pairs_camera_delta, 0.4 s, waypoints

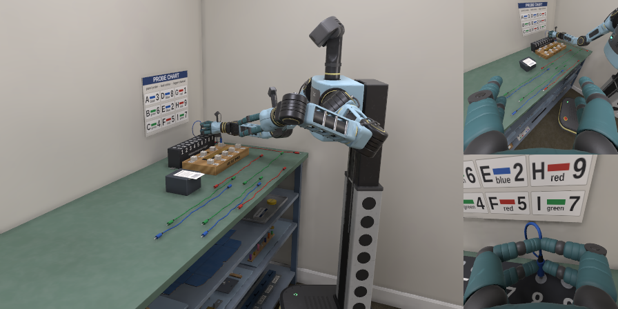R -185 -152 2420, -96 -2 28, 27 -27 92, 0, tips 19 -5 107, 19 6 108, -19 10 108, -19 -10 108. L 92 -86 1327, -31 14 94, 94 -9 32, 112, tips 19 66 131, 19 -66 131, -19 -66 131, -19 66 131. Base. Camera 685, 0 -96 -28

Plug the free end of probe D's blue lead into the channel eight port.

R: position x=+0 y=+12 z=+3 rotation rx=-0.1 ry=+0.0 rz=+0.0 thumb thumb_x=+0 thumb_y=+9 thumb_z=-7 index index_x=+0 index_y=-14 index_z=-13 middle middle_x=+0 middle_y=-15 middle_z=-12 ring ring_x=+0 ring_y=+16 ring_z=-12 | L: position x=+0 y=+0 z=+0 thumb thumb_x=+0 thumb_y=+0 thumb_z=+0
